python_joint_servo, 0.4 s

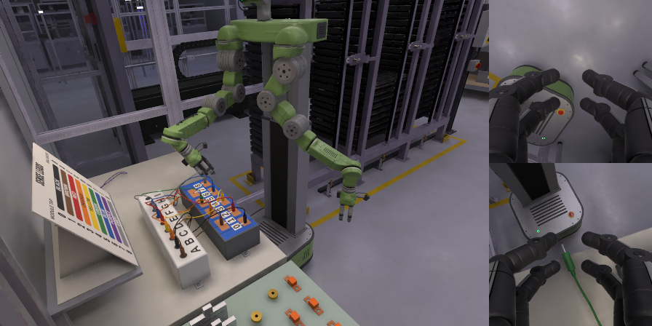R joints -16 0 71 18 84 -148 16, 413 -8 887, -50 24 -84, 44 90 0, 25, tips 19 -21 147, 18 20 146, -18 20 147, -18 -20 147. L joints 105 -33 69 30 158 78 -99, 4 490 670, 0 1 -100, 89 47 0, 24, tips 18 20 146, 18 -20 147, -18 -20 147, -18 20 147. Torso joints 746. Base. Camera 1034 1013 1586, -56 -67 -49, -75 66 -6
right.servo_j([-0.276, -0.004, 1.236, 0.311, 1.460, -2.586, 0.287])
right.gripper.move(0.025)
right.move_thumb(0.019, -0.021, 0.147)
right.move_index(0.018, 0.020, 0.146)
right.move_middle(-0.018, 0.020, 0.147)
right.move_ring(-0.018, -0.020, 0.147)
left.servo_j([1.830, -0.584, 1.211, 0.527, 2.761, 1.355, -1.730])
left.gripper.move(0.024)
left.move_thumb(0.018, 0.020, 0.146)
left.move_index(0.018, -0.020, 0.147)
left.move_middle(-0.018, -0.020, 0.147)
left.move_ring(-0.018, 0.020, 0.147)
torso.move(0.746)
base.move(0.000, 0.000, 0.000)

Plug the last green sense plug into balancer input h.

right.servo_j([-0.275, -0.007, 1.183, 0.355, 1.418, -2.545, 0.245])
right.move_ring(-0.018, -0.021, 0.147)
left.servo_j([1.829, -0.583, 1.211, 0.527, 2.761, 1.355, -1.729])
left.gripper.move(0.023)
left.move_ring(-0.018, 0.019, 0.147)
